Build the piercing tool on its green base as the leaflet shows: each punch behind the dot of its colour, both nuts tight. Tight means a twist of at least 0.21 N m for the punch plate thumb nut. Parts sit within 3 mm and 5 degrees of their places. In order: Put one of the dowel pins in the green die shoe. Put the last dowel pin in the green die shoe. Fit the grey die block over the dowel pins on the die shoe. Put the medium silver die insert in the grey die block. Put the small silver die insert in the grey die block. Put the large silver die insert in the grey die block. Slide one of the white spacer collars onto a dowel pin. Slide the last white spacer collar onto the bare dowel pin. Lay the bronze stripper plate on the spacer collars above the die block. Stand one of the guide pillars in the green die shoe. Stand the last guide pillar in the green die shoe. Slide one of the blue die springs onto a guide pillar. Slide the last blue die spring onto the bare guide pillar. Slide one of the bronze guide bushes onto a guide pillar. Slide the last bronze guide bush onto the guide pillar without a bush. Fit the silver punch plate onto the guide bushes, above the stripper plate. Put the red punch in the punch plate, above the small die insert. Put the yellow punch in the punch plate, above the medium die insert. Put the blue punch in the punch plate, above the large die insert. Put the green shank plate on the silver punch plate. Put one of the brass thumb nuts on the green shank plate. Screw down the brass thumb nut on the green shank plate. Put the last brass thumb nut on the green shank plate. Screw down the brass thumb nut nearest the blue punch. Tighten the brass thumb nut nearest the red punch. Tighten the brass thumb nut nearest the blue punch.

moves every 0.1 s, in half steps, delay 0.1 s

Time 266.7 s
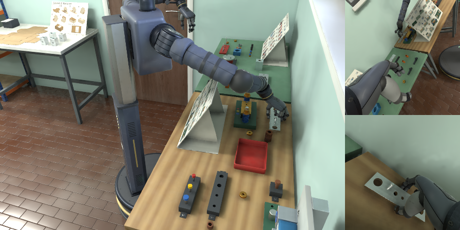C535 R626716550500600501595500469047t515517624i524579625m506579625r490540564l479539558e562633495 L519646709500600500435500576057t515489624i524418625m506417626r490460566l479460559e429605716

Rt503534490i499482497m499481495r500500497l501500497
Rr500500497
Rr500500497l500500498
R500498498r500500497l500500498
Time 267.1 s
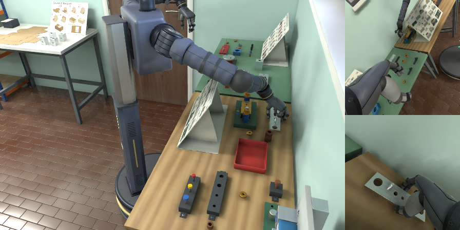C535 R626716550500600501595500469046t515517624i524578625m506578625r490540561l480539555e562633495 L519646709500600500435500576057t515489624i524418625m506417626r490460566l479460559e429605716

R500484498
R502466500r500501498l500501498
R504454502e505472492
R500454500e503474490
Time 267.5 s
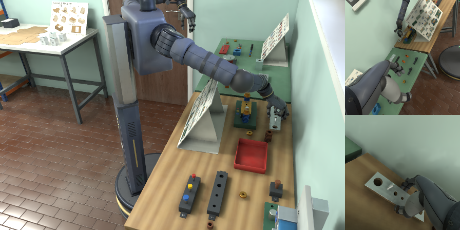C535 R627713549500600501595501470046t515517624i524578625m506578626r490541558l479540552e562632494 L519646709500600500435500576057t515489624i524418625m506417626r490460566l479460559e429605716

R498466500r499501498l500501499
R498480502
hold
Rr500502499l500501499
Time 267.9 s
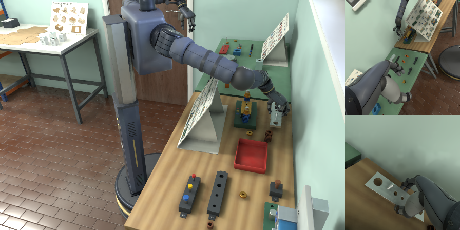C535 R626708549500600501595500469046t515517624i524578625m506578626r490542556l478541551e563628493 L519646709500600500435500576057t515489624i524418625m506417626r490460566l479460559e429605716

hold
Re506488503
Re513472507
Re517466513
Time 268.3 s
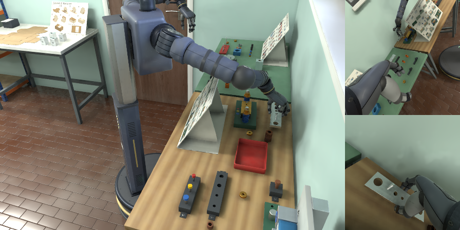C535 R626708549500600501595500469046t515517624i524578625m506578626r490543556l478542550e563627493 L519646709500600500435500576057t515489624i524418625m506417626r490460566l479460559e429605716

Re515466511
Re517460517
Re513468515
Re511476511
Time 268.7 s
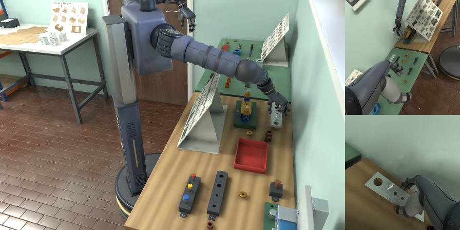C535 R627708549500600501595500469046t515517624i524578625m506578626r490543556l478542550e566621495 L519646709500600500435500576057t515489624i524418625m506417626r490460566l479460559e429605716

hold
hold
hold
hold
R496470494500496500500
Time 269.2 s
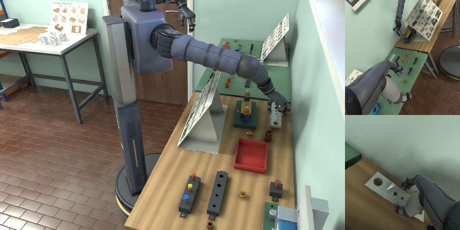C535 R626708550500600501595500469046t515517624i524578625m506578626r490543556l478542550e567618497 L519646709500600500435500576057t515489624i524418625m506417626r490460566l479460559e429605716

R493450489500492500500
R484444477500482500500
R473452466500470500500
R470462458500466500500t501534489m500482494
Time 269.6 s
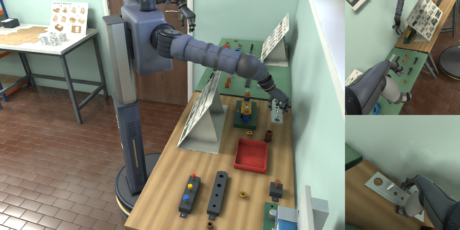C535 R625701547500600501597501477046t516517625i524578625m506578626r490543556l478542550e564615490 L519646709500600500435500576057t515489624i524418625m506417626r490460566l479460559e429605716

R472468458500464500500
R470470458500464500500e453476442
R471470460500464500500e451476446
R471470462500464500500
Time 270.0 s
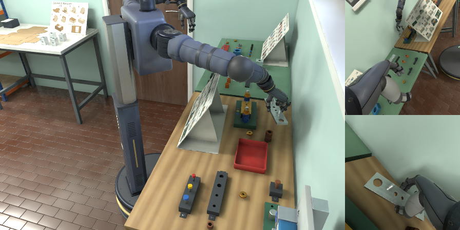C535 R620696539500600500600500500046t514517624i524578625m507578626r490543556l478542550e554610476 L519646709500600500435500576057t515489624i524418625m506417626r490460566l479460559e429605716

R471472462500464500500
R471472466500464500500
R473470470500464500500t504534490
R476470474500462500500
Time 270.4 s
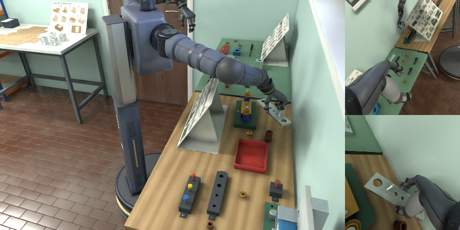C535 R613690529499600500595501531046t514517624i524578625m507578626r490543556l478542550e543607466 L519646709500600500435500576057t515489624i524418625m506417626r490460566l479460559e429604716

R476474476500462500500
R478476480500464500500
R479480484498464500500
R479484488498464500500
